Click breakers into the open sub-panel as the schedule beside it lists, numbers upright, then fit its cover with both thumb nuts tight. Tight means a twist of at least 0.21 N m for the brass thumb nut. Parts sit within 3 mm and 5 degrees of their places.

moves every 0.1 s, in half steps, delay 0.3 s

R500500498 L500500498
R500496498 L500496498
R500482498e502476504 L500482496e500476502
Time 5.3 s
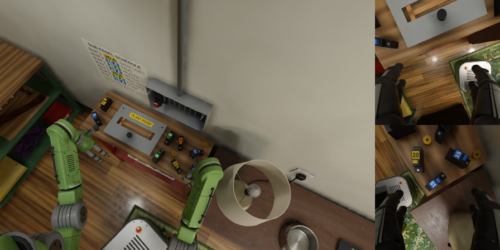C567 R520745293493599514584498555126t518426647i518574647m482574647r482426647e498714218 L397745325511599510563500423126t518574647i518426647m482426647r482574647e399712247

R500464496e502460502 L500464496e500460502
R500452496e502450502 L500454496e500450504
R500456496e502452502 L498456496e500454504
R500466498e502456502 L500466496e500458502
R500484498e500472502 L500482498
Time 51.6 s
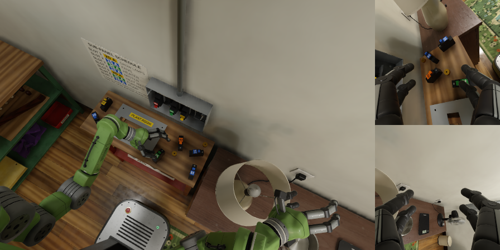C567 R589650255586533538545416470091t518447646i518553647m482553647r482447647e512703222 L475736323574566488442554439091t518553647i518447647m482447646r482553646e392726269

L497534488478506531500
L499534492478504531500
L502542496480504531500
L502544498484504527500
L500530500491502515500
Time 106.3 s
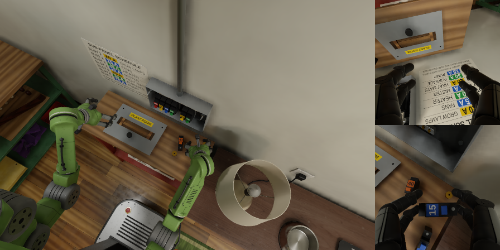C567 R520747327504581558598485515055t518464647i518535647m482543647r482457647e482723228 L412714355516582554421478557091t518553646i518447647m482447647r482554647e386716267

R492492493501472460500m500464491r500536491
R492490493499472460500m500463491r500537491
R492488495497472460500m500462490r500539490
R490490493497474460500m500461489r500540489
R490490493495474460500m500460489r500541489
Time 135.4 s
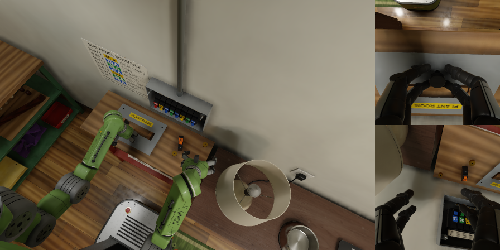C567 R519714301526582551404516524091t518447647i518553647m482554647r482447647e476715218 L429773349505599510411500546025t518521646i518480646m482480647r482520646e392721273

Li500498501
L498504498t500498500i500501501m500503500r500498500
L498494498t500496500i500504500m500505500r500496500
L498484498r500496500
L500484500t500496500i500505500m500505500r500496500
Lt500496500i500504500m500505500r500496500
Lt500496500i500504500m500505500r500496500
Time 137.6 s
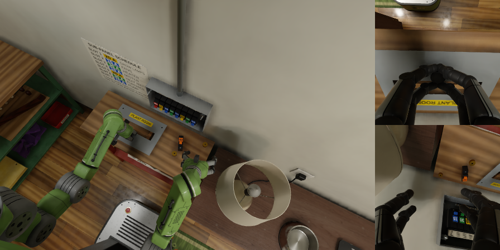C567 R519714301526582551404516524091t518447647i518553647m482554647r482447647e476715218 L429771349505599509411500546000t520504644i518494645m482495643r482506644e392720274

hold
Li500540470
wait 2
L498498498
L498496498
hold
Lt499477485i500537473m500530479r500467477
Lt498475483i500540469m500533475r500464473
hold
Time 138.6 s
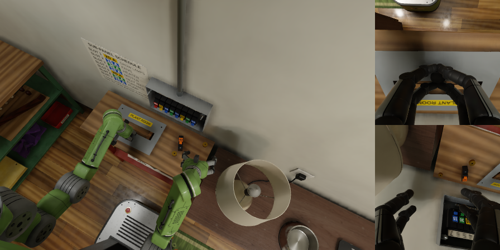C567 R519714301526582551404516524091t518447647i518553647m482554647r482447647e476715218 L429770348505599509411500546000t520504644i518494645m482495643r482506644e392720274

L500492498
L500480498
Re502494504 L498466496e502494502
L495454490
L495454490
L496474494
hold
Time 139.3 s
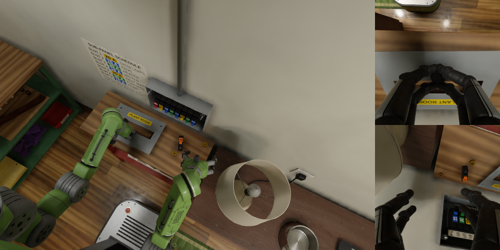C567 R519714301526582551404516524091t518447647i518553647m482554647r482447647e476715218 L429766348505599509411500546000t520504644i518494645m482495643r482506644e392719274

hold
hold
hold
L497484486516502493500
L496472474531502484500
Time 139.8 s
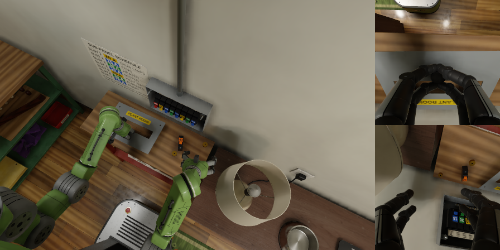C567 R519714301526582551404516524091t518447647i518553647m482554647r482447647e476715218 L428761347505599509411500546000t520504644i518494645m482495643r482506644e392718274

L500466468535502480500
L510468469535500482500
L520468471535500482500
L526472474535502482500
L534472476535502482500
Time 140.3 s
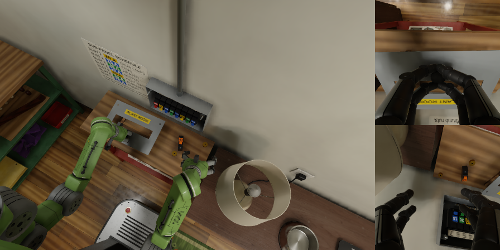C567 R519714301526582551404516524091t518447647i518553647m482554647r482447647e476715218 L429756343515595528412500547000t520503644i518494645m482496643r482506644e387722262

L538472476535500482500
L541472479535500480500
L545474479535502480500
L551476481535502480500
L555478484535500482500m500533476
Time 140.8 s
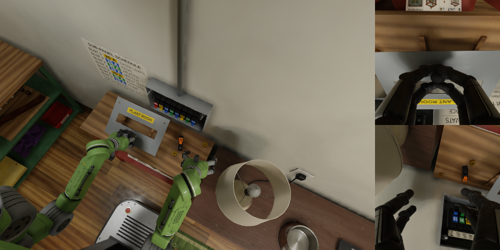C567 R519714301526582551404516524091t518447647i518553647m482554647r482447647e476715218 L436749339527581552412499547000t520503644i518494645m482496643r482506644e378727246

L559480488535500482500
L561482490537502480500
L561484492537502480500
L561484494535502482500
L560486498535500482500
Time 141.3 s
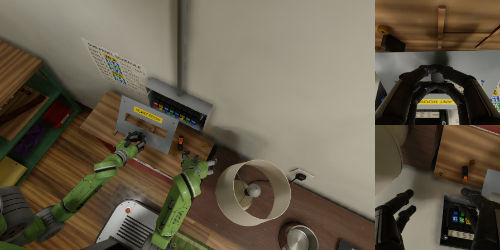C567 R519714301526582551404516524091t518447647i518553647m482554647r482447647e476715218 L452741335539553575412498547000t520503644i518494645m482496643r482506644e371730241

L560488502535500482500
L558490506535500482500
L555492510535500482500
L551494513535500482500
L551494517535502482500
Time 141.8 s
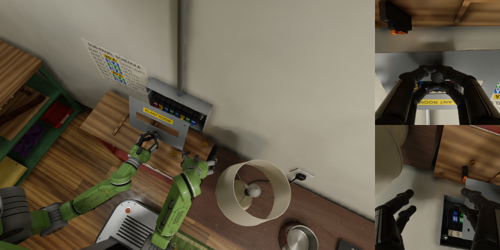C567 R519714301526582551404516524091t518447647i518553647m482554647r482447647e476715218 L468736336545521587412497547000t520503644i518494645m482496643r482506644e372734245

L552496531529502486500
L549496541519502489500
L532496532510500495500
hold
hold
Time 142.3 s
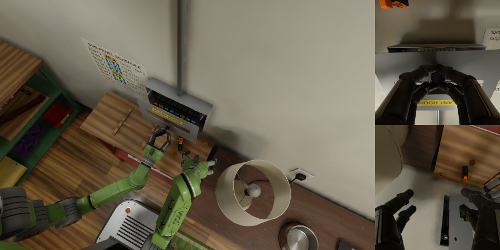C567 R519714301526582551404516524091t518447647i518553647m482554647r482447647e476715218 L483734342547490588412497547000t520503644i518494645m482496643r482506644e383739251

hold
hold
hold
hold
L498502502
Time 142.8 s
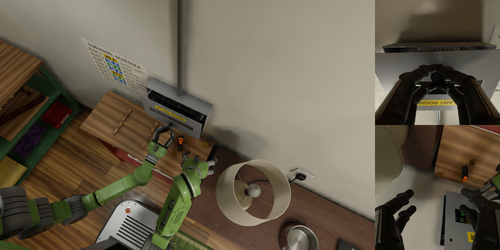C567 R519714301526582551404516524091t518447647i518553647m482554647r482447647e476715218 L485734344547487587412496547000t520503644i518494645m482496643r482506644e388739253

hold
hold
hold
L500498506498500504500
L501496512493500510500
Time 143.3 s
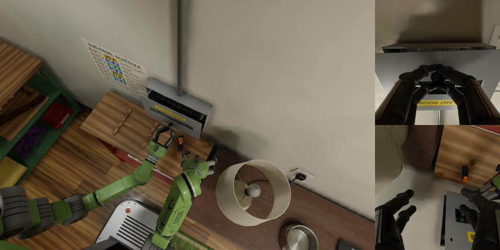C567 R519714301526582551404516524091t518447647i518553647m482554647r482447647e476715218 L485734345547487587412496547000t520503644i518494645m482496643r482506644e388739253

L503496514493500508500
L503496510496502504500
L503498508
L506498504500500500500
L508498501
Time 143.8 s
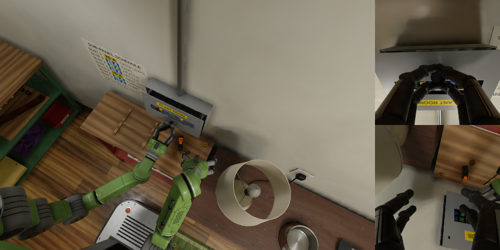C567 R519714301526582551404516524091t518447647i518553647m482554647r482447647e476715218 L486734347547493588412494547000t520503644i518494645m482496643r482506644e389738254

L506498500
L500500502
L496500504
L494498504
L494498504
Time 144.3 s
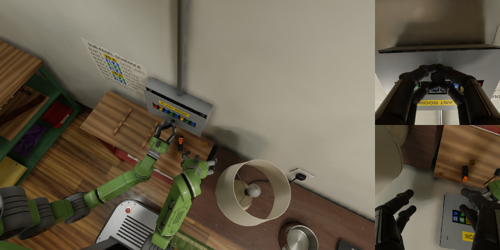C567 R519714301526582551404516524091t518447647i518553647m482554647r482447647e476715218 L488734349548494588412494547000t520503644i518494645m482496643r482506644e391738255

L498498500
L502498498
L506498498
hold
L500498500
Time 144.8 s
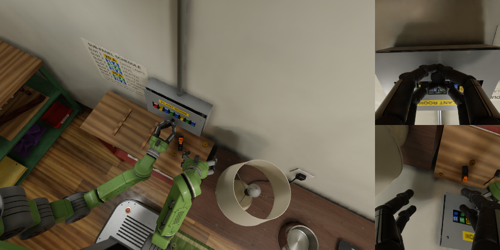C567 R519714301526582551404516524091t518447647i518553647m482554647r482447647e476715218 L487733350548494588412494547000t520503644i518494645m482496643r482506644e391738255

L496498500
L496498500
hold
hold
hold
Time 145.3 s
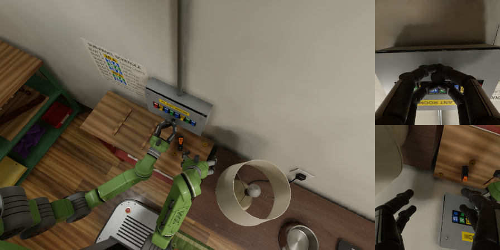C567 R519714301526582551404516524091t518447647i518553647m482554647r482447647e476715218 L488733350548494588412494547000t520503644i518494645m482496643r482506644e391738256

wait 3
L504500504504500498500
L507502511506500496500
L507502514506500496500
L507502514506500498500
L505500512504500498500
L501500508
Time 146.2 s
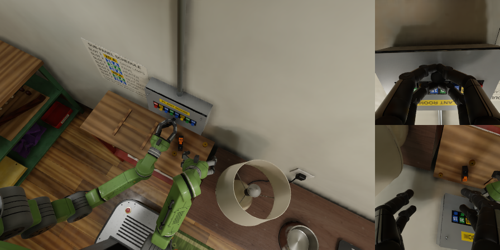C567 R519714301526582551404516524091t518447647i518553647m482554647r482447647e476715218 L489733351548492588412494547000t520503644i518494645m482496643r482506644e393738257

L500500502502500498500
hold
hold
hold
L498502500t499479487i500536475m500528480r500468478
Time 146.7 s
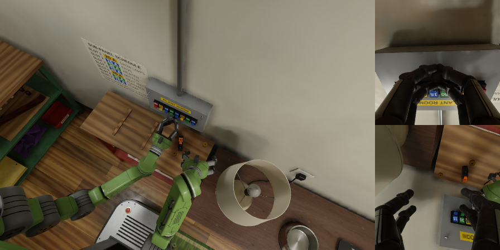C567 R519714301526582551404516524091t518447647i518553647m482554647r482447647e476715218 L490734354548489587412494547000t520503644i518494645m482496643r482506644e395738258

Lt499497496i500514490m500509493r500489492
L498500498t499519502i500486500m500483502r500515501
Lt499527503i500475502m500474504r500525503
Lt499529503i500472502m500470504r500527503
L496502498t498520501i500482501m500483502
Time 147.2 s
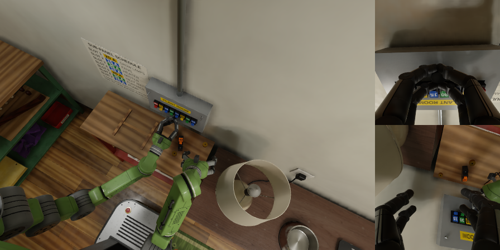C567 R519714301526582551404516524091t518447647i518553647m482554647r482447647e476715218 L490734354548489587412494547000t520505643i518494645m482495643r482507644e395738258

Lt499505500i500494500m500494500r500506500
Lt499498500r500499500
L498504498t500495500i500501500m500501500
hold
L497502492i500501500
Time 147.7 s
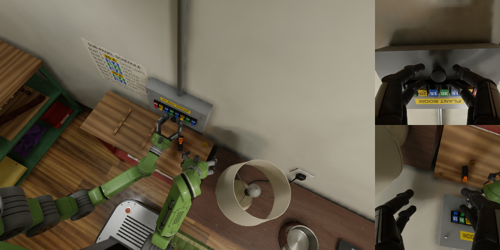C567 R519714301526582551404516524091t518447647i518553647m482554647r482447647e476715218 L490733354547488587412494547051t518535646i518468646m482468646r482533647e395738258

L493502486
L485502477
L480502469
L475500454
L472500444
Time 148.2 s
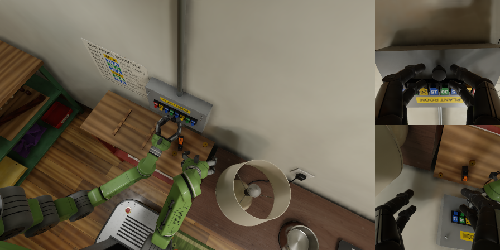C567 R519714301526582551404516524091t518447647i518553647m482554647r482447647e476715218 L489734352548488587412494547046t518531646i518469646m482469646r482531647e394738258

L471502446
L475502456
L486502473
hold
hold
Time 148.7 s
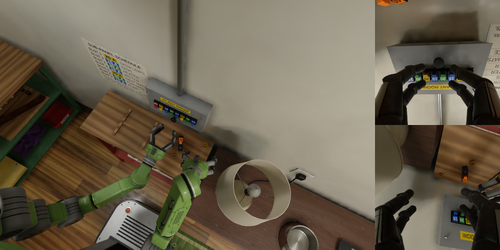C567 R519714301526582551404516524091t518447647i518553647m482554647r482447647e476715218 L483734340548489587412494547046t518531646i518469646m482469646r482531647e384739252

hold
hold
hold
R500506502503512510500t500508500i500495500m500495500r500505500
R501512508509524519500t500513500i500489500m500489500r500511500
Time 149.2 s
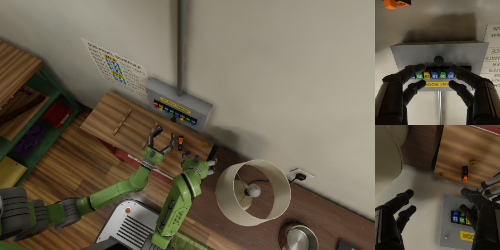C567 R519714301526582551404516524091t518447647i518553647m482554647r482447647e476715218 L482734338548488587412494547046t518531646i518469646m482469646r482531647e382739250

R503516512511530523500i500488500m500488500r500512500
R503516512511532523500t500500499i500496500m500496500r500504500
R503514512511530523500t500509499i500482498m500481498r500519498
R503516512511530523500t500496500i500497500m500497500r500503500e507500511 Le500498500
R505518514511530523500t500500501
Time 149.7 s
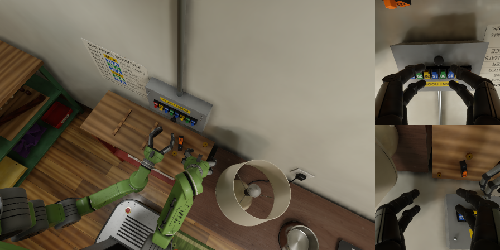C567 R520717303524583551409501540069t518458647i518543647m482543647r482457647e476714218 L481734338548488587412494547046t518531646i518469646m482469646r482531647e382739250

R505518514509530523500t500499501
R505518516509530523500t500503500
R505518516509530523500
R505522516508530525500
R505520518508530525500
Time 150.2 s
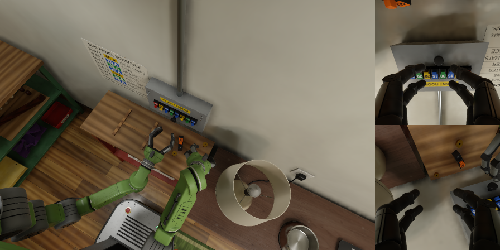C567 R521721307521583552425479563064t518459647i518539647m482539647r482461647e477715220 L482734338548488587412494547046t518531646i518469646m482469646r482531647e382739250

R507520518509530523500
R507522518509530523500
R507522518509530523500
R507522520509530523500
R505522520507530522500
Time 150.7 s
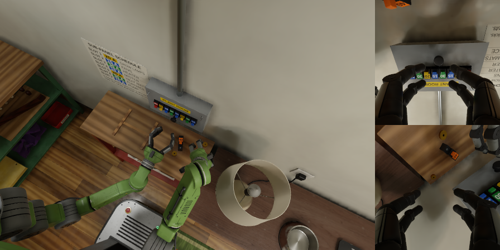C567 R523726313517583553452460578063t518460647i518540647m482540647r482461647e479714222 L482734338548488587412494547046t518531646i518469646m482469646r482531647e382739250

R505522520506530524500
R507522520506530524500
R507524518507530522500
R507524518507530522500
R507524520507530522500
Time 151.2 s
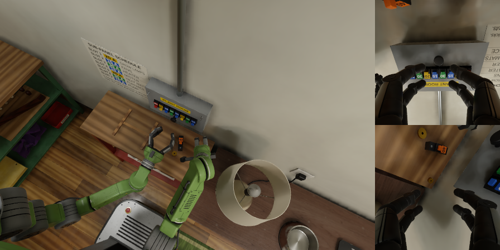C567 R525732318513584553485449584063t518460647i518540647m482540647r482461647e481713225 L482734338548488587412494547046t518531646i518469646m482469646r482531647e382739250

R507522520506530524500
R505524520504530524500
R505524520504530524500
R507524520505530522500
R507524518505530522500
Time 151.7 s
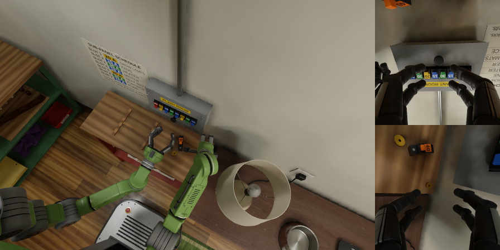C567 R527738324510583554520445581063t518460647i518540647m482540647r482461647e483713228 L482734338548488587412494547046t518531646i518469646m482469646r482531647e382739250

R505524518504530524500
R505524516504530524500
R507522516504530524500
R507524516504530524500
R505524516502530524500
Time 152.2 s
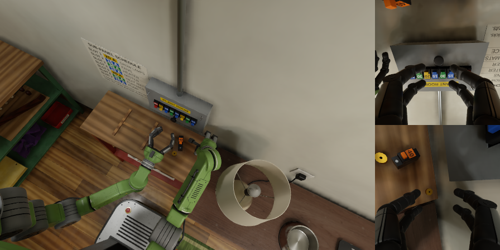C567 R529744330506584555553451569063t518460647i518540647m482540647r482461647e485712232 L482734338547488587412494547046t518531646i518469646m482469646r482531647e382739250

R505524516502530524500
R505524514502530524500
R503524512502530524500
R503522512503530522500
R503522512500530524500
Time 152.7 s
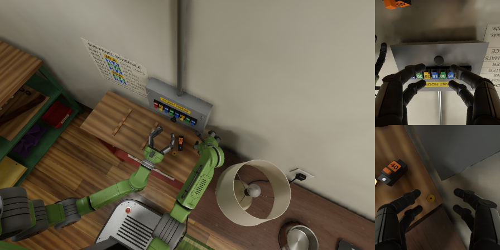C567 R531750335502583555580465549063t518460647i518540647m482540647r482461647e488711235 L482734338548488587412494547046t518531646i518469646m482469646r482531647e382739250

R503522510500530524500
R503520510500530524500
R503524508500530524500
R503530508501528522500
R501532508501524518500
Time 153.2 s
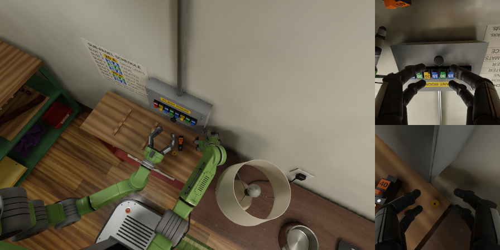C567 R532756338499583556596485525063t518460647i518540647m482540647r482461647e490710238 L482734338548488587412494547046t518531646i518469646m482469646r482531647e382739250

R500524504501514510500
R500508500502506504500
hold
R498500498
hold
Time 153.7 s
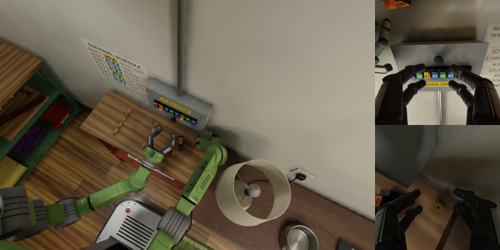C567 R533762340497583556600500505063t518460647i518540647m482540647r482461647e492710241 L482734338548488587412494547046t518531646i518469646m482469646r482531647e382739250

hold
R498500500
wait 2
R498520500t500503500i500497500m500497500r500503500
R500542500500498498500t500505500i500495500m500495500r500505500
R500550498t500505500i500495500r500505500
R500542498t500505500i500495500m500495500r500505500
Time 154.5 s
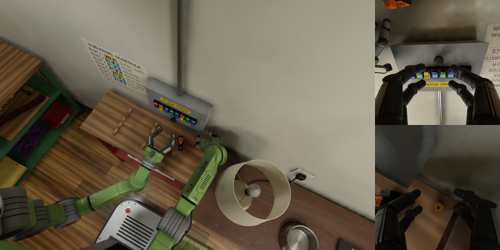C567 R533762340497582557600500505063t518460647i518540647m482540647r482461647e492710240 L482734338548488587412494547046t518531646i518469646m482469646r482531647e382739250

R498528498t500505500i500495500m500495500r500505500
R498518498t500504500i500495500m500495500r500505500
Rt500507498i500490498m500490498r500510498
R498502500t500501500i500498500m500498500r500502500
hold
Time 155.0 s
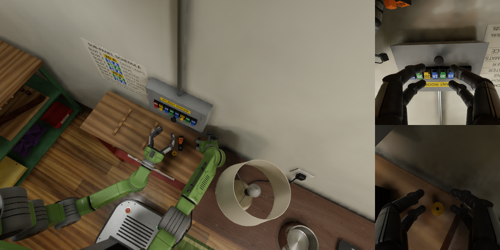C567 R533772340497583556600500506048t518468647i518532647m482533647r482468647e493713241 L482734338548488587412494547046t518531646i518469646m482469646r482531647e382739250

hold
R498502498t500503500i500497500m500498500r500503500
R498504498t500509500i500491500m500491500r500509500
Rt500507500i500495500m500494500r500505500
Rt500509498i500487497m500487497r500513497
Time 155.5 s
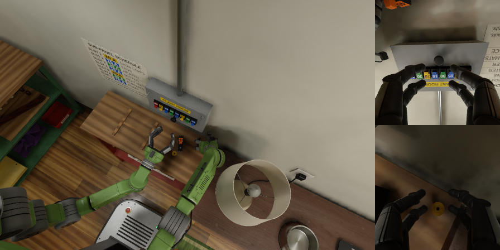C567 R533773340497583556600500506043t518470647i518529647m482530647r482471647e493713241 L482734338548488587412494547046t518531646i518469646m482469646r482531647e382739250

Rt500502500i500498500m500498500r500502500
Rt500504500i500496500r500504500
Rt500510497i500487496m500484495r500516495
Rt500521490i500471485m500468485r500531485
Rt500522488i500469482m500463480r500535480
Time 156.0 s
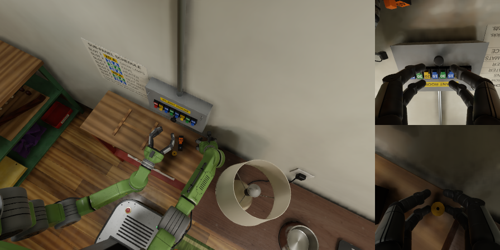C567 R533774340497582556600500506022t518480646i518519646m482521646r482479646e493713241 L482734338548488587412494547046t518531646i518469646m482469646r482531647e382739250

Rt500509496i500486493m500471486r500528486
Rt500490505i500514507m500498501r500500501
R498496500t500489505i500515507m500512506
R498484500i500514506
R498472498m500506502
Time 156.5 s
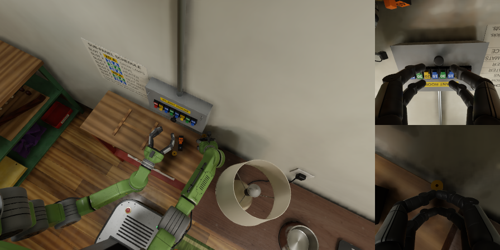C567 R533773340497582556600500506000t518492642i518504640m482506640r482495640e493713241 L482734338548488587412494547046t518531646i518469646m482469646r482531647e382739250

R498466496i500502501
R495462492
R493456488
R493460488t500501500
R497478492
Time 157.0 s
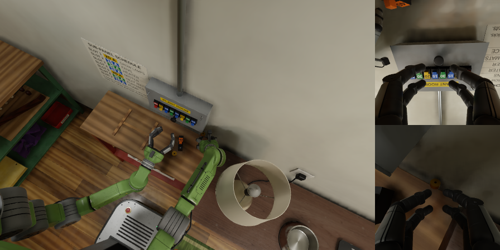C567 R533767340497582557600500506020t518482646i518518647m482517646r482483646e492712240 L482734338548488587412494547046t518531646i518469646m482469646r482531647e382739250

hold
hold
hold
hold
R490504499508512501500t500495500i500504500m500505500r500495500
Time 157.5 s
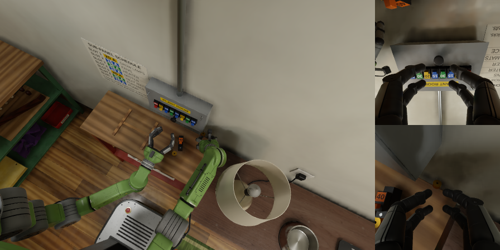C567 R532761338497582557600500506019t518483646i518518647m482517646r482482646e491711238 L481734338548488587412494547046t518531646i518469646m482469646r482531647e382739250

R480506501516522501500t500489500i500510500m500510500r500490500
R478508503520528499500
R480508505522528497500
R482510505522528495500m500503500r500497500
R484512505522526495500
